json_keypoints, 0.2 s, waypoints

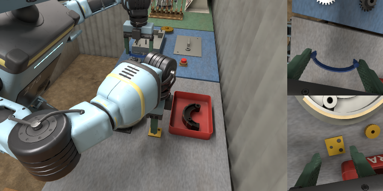R 559 -82 52, 1 -1 -100, 0 100 -1, 54. L 436 215 131, 0 0 -100, 100 -1 0, 86. Base. Camera 607 -519 548, -15 74 -66, 98 21 1
{"right": {"points": [558.7, -81.2, 171.9, 559.3, -119.5, 52.3, 559.4, -45.3, 51.6]}, "left": {"points": [435.9, 214.7, 251.2, 488.8, 214.7, 131.1, 382.6, 215.2, 131.3]}, "base": [0.0, 0.0, 0.000]}

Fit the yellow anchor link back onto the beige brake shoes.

{"right": {"points": [559.5, -80.4, 148.6, 560.0, -118.8, 29.0, 560.1, -44.6, 28.2]}, "left": {"points": [435.9, 214.5, 251.2, 485.8, 214.5, 131.1, 385.5, 215.0, 131.3]}}
